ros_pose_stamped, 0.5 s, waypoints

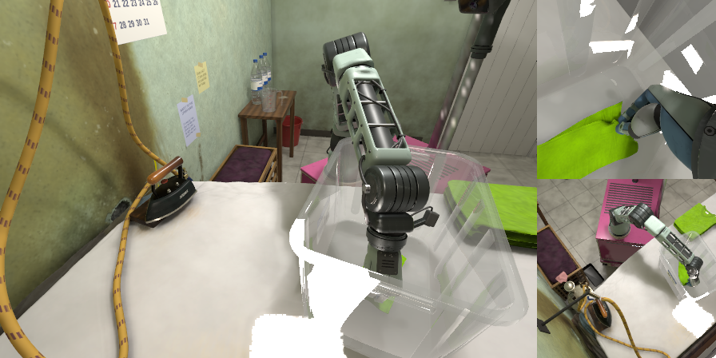R 729 476 845, -19 -24 -95, 60 74 -31, 0, tips 11 30 105, 14 42 105, 3 42 105, -11 38 102, -23 40 92. Camera 1065 638 1327, -41 -72 -57, -86 52 -3
pose: {position: {x: 0.7288, y: 0.4758, z: 0.8452}, orientation: {x: -0.332, y: -0.930, z: 0.148, w: 0.050}}
gripper: {position: 0.0000}
thumb: {thumb_x: 0.0111, thumb_y: 0.0296, thumb_z: 0.1053}
index: {index_x: 0.0142, index_y: 0.0418, index_z: 0.1049}
middle: {middle_x: 0.0029, middle_y: 0.0420, middle_z: 0.1052}
ring: {ring_x: -0.0106, ring_y: 0.0384, ring_z: 0.1019}
little: {little_x: -0.0233, little_y: 0.0396, little_z: 0.0919}

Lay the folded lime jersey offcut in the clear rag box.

pose: {position: {x: 0.7251, y: 0.4815, z: 0.8375}, orientation: {x: -0.307, y: -0.932, z: 0.184, w: 0.059}}
thumb: {thumb_x: 0.0146, thumb_y: 0.0488, thumb_z: 0.0985}
index: {index_x: 0.0162, index_y: 0.0306, index_z: 0.1001}
middle: {middle_x: 0.0035, middle_y: 0.0380, middle_z: 0.1034}
ring: {ring_x: -0.0104, ring_y: 0.0388, ring_z: 0.1026}
little: {little_x: -0.0229, little_y: 0.0398, little_z: 0.0918}
